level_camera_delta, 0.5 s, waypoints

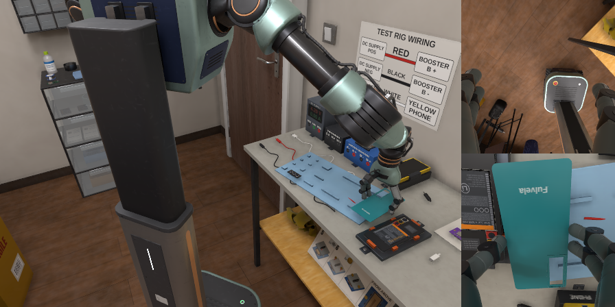R 417 714 800, -1 100 0, -51 -1 86, 74, tips 0 -47 146, 12 44 147, -12 44 147. L -235 524 1420, 0 100 0, 89 0 -45, 126, tips 0 75 145, 12 -74 147, -12 -74 147. Base. Camera 775, -3 54 84, 100 6 0

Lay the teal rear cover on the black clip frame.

R518512414498513502497t500503500i500498500m500498500 L500500500 B500500501
